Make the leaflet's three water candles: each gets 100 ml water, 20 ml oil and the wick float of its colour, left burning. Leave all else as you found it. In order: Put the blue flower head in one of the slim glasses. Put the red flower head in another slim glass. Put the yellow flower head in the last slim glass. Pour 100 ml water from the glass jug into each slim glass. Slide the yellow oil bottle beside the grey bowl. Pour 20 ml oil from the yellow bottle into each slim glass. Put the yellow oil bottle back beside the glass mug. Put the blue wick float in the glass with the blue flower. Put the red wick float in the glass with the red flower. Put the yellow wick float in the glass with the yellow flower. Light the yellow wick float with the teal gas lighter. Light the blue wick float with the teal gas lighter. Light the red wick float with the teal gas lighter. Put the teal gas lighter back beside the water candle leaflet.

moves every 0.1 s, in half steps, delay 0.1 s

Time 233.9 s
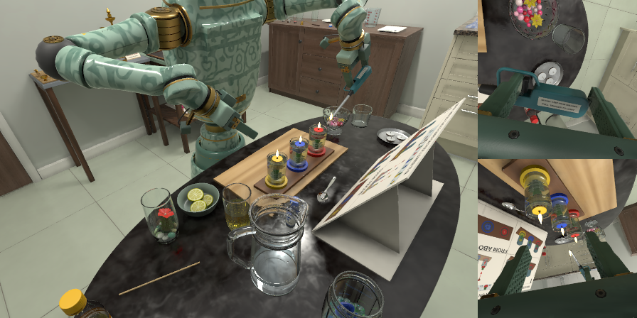C536 R506587404564570533454500589070e402537404 L602582472539587529562452561081e601523524

R435476510 L506500515487464501509
R446480510 L504500516487466501509
R458484509e468500531 L506500515488464503509
R474490505 L505502513486464504509
R490496502 L505502513486464502509
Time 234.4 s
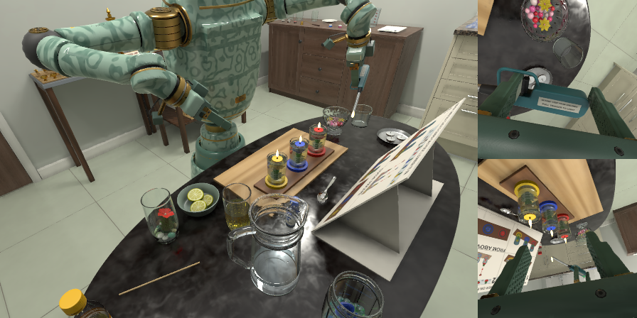C536 R491582406564570533454500589070e389535416 L604582476527591530538461584082e603522529

L505500513487464501509
L506500515487466501509
L505502513487466501509
L505502513487464501509
L508504509487464501509
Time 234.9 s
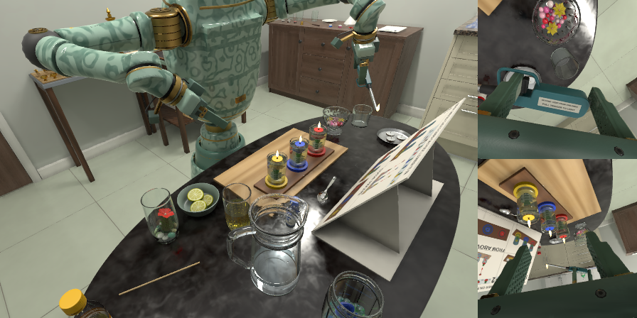C536 R489581406564570533454500589070e388535417 L605583479517595526508473596082e605521536

L508510503488464503509
L508522494486464504509
L510534483486464502509
L512546473487464501509
L512558462487464501509
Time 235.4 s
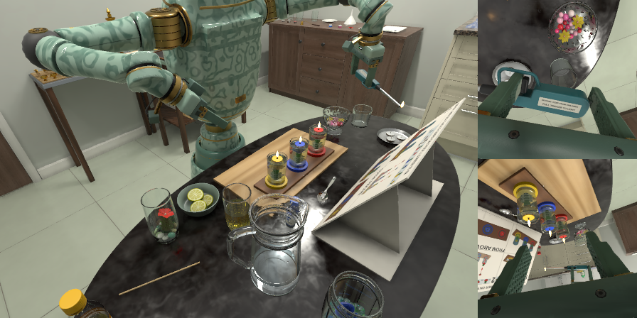C536 R489581406564570533454500589070e388535417 L608588478507598518474484595082e606524540

L514570451487466499509
L514580440485466500509
L514584435486466502509
R498498501 L515588433486466502509
L515588437487470499509
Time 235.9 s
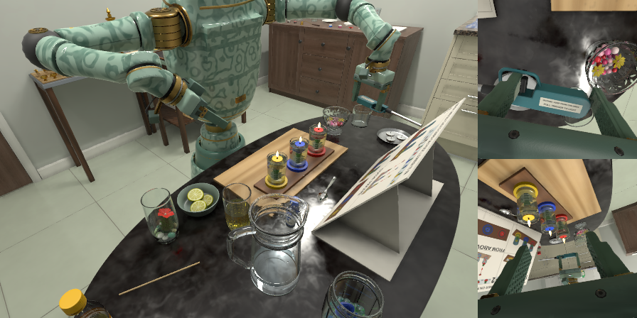C536 R489581406564570533454500589070e388535417 L612608464501600508444494583085e604537530

L511584450488476498509
L507580466493484499509
L504578483496492500509
L499568494497496499509
L499550498497500499509
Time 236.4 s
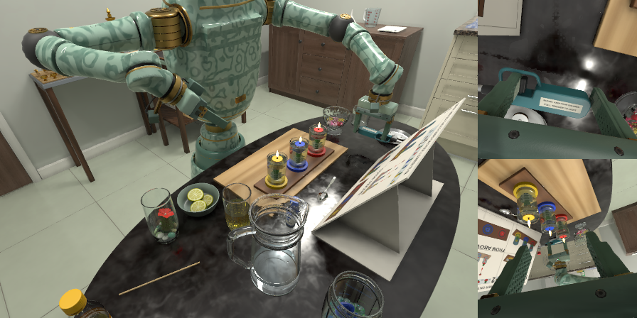C536 R489581406564570533454500589070e388535417 L614631453499600501429499570086e597553519

L499536498
L500526500500500500509
L498516501
L498506501500500500509
L500500500499500498510
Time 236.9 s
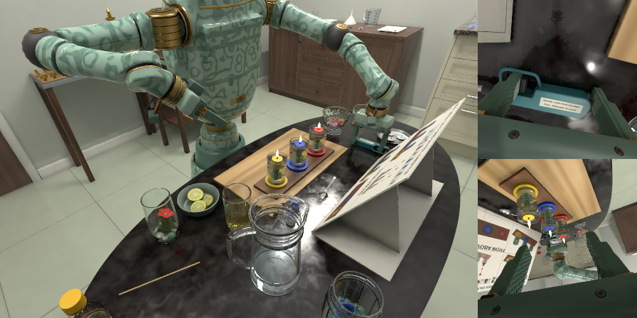C536 R489581406564570533454500589070e388535417 L614641453500600500428500570086e594559517

hold
hold
hold
hold
hold
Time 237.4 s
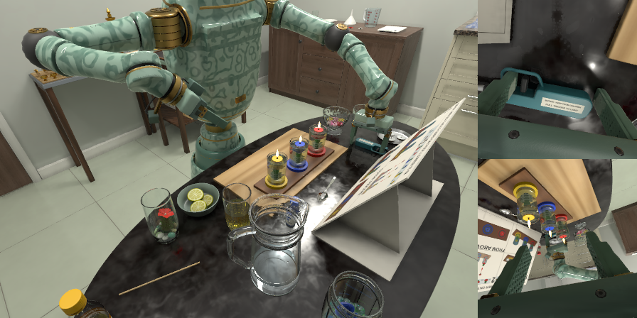C536 R489581406564570533454500589070e388535417 L614641453500600500428500570096e594559517

L499484503
L499468503
L500460500
L500456500
L498450501
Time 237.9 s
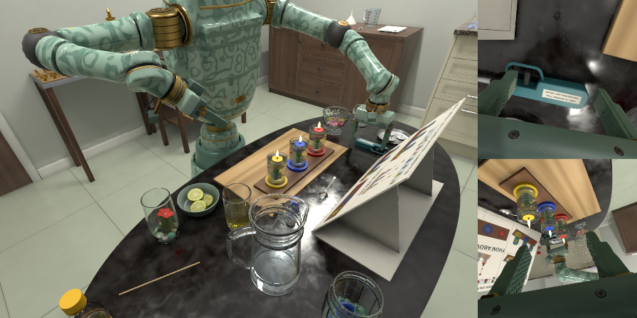C536 R489581406564570533454500589070e388535417 L614636453500600500428501570096e596556519

L498438501e515460509
L498424505e517450514
L495412515e521446524
L489412531
L484416548
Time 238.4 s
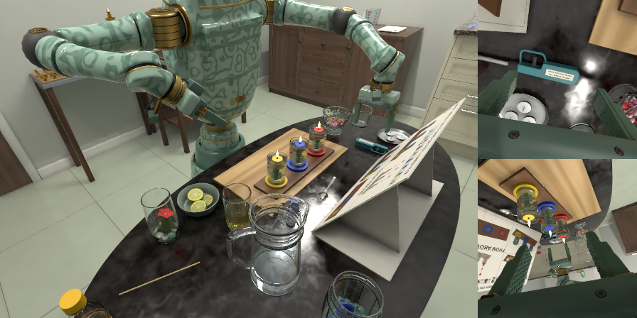C536 R489581406564570533454500589070e388535417 L614617454501600500428501570096e601544523

L480432556
L480444554
L484460544
L489472531
L495488515
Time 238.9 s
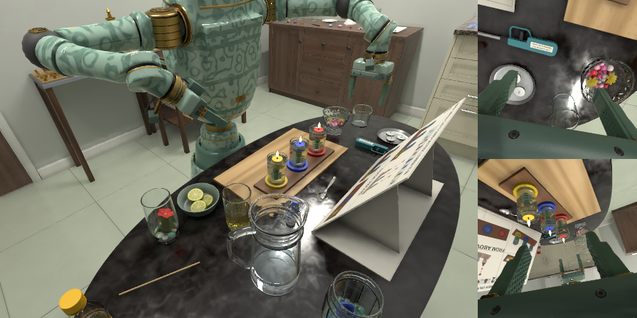C536 R489581406564570533454500589070e388535417 L610600467501600499428501570096e607534539

L498496505
hold
hold
hold
hold
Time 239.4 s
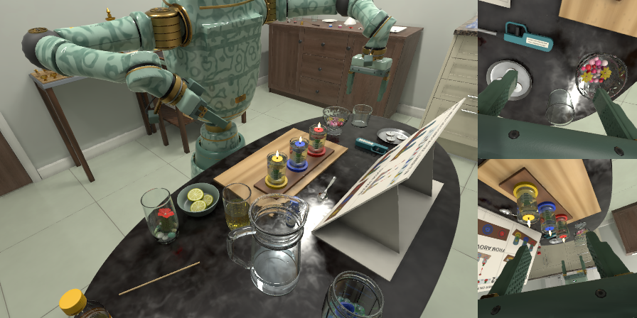C536 R489581406564570533454500589070e388535417 L609598469500600500428500570096e607532540

hold
hold
hold
hold
hold
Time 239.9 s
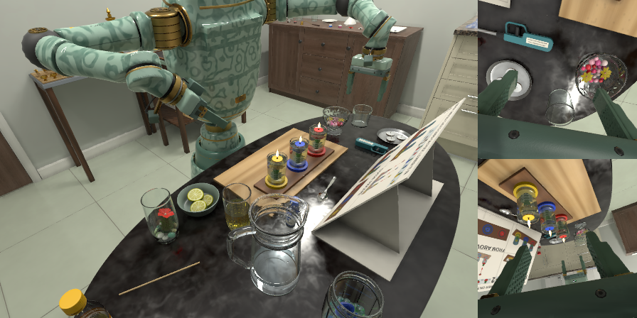C536 R489581406564570533454500589070e388535417 L609599469500600500428500570096e607533540

hold
hold
hold
hold
hold
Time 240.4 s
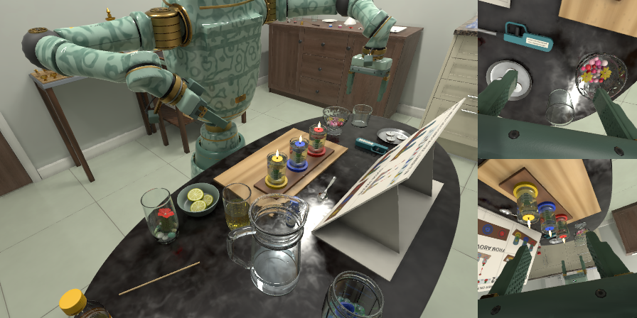C536 R489581406564570533454500589070e388535417 L609599469500600500428500570096e607533540

hold
hold
hold
hold
hold
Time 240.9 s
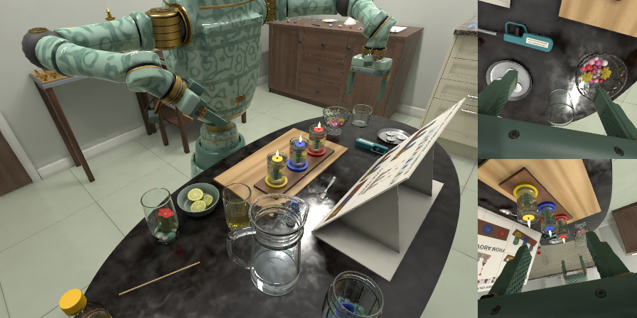C536 R489581406564570533454500589070e388535417 L609599469500600500428500570096e607533540

done
